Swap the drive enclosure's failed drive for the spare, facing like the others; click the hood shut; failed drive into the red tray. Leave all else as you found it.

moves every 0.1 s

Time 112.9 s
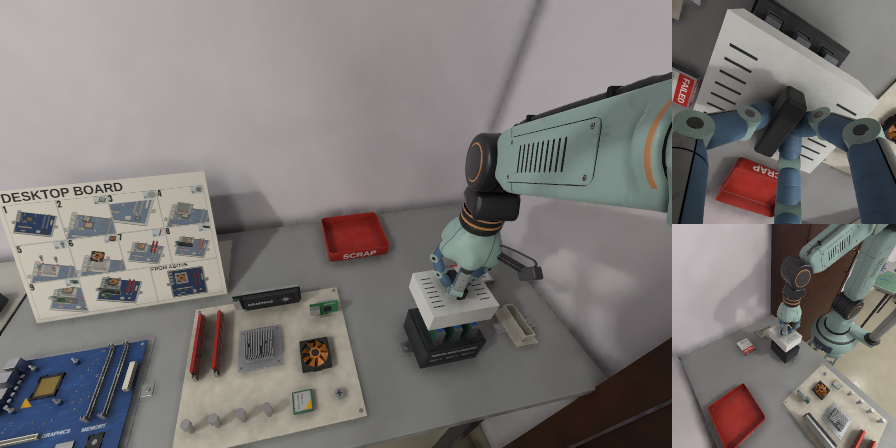C542 R552609334502600501402502482009t500483645i505509642m495509642e545507257

R504517485
R502522495500500499500
R500521500
R500516500
R500509500
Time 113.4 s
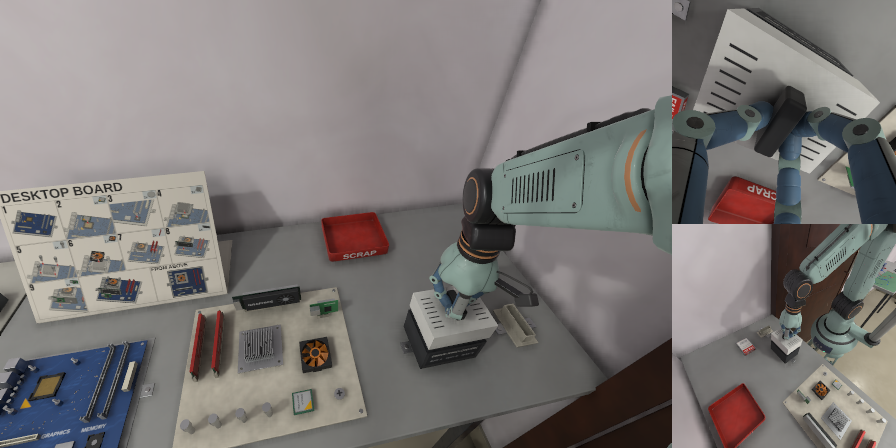C542 R553619331503600501402503482009t500483645i505509642m495509642e545508258

hold
hold
hold
R501503500
R501505501499500500500
R500506501
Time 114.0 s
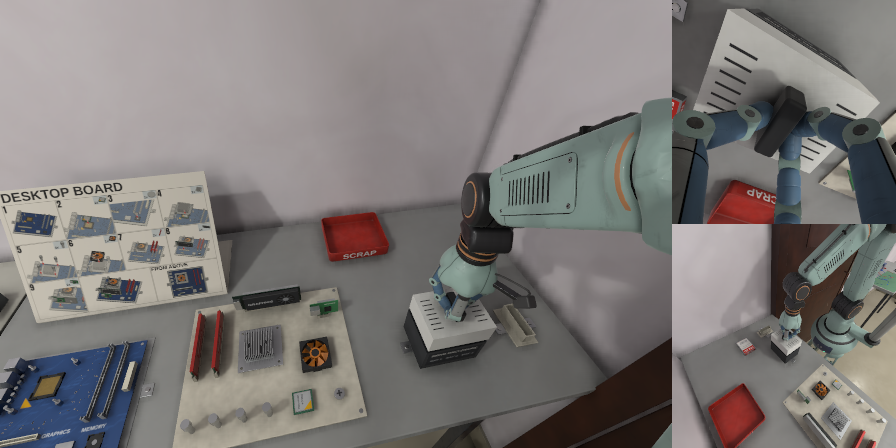C542 R553620331503600500402503482009t500483645i505509642m495509642e545508260

R500507500
R500508499
R500509500
R500512500t500532479
R500515500
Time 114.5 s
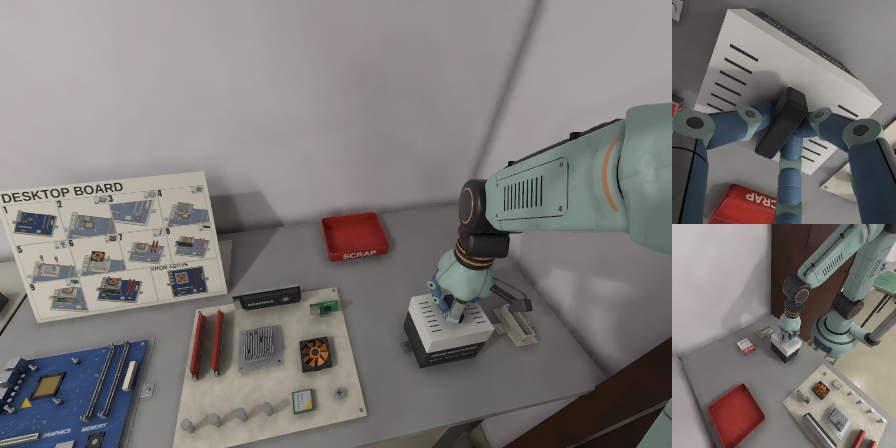C542 R553623332503600501402503482009t500484644i505509642m495510641e546509262

R500514500
Ri473478472
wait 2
R500510500
R500507500
R500504500
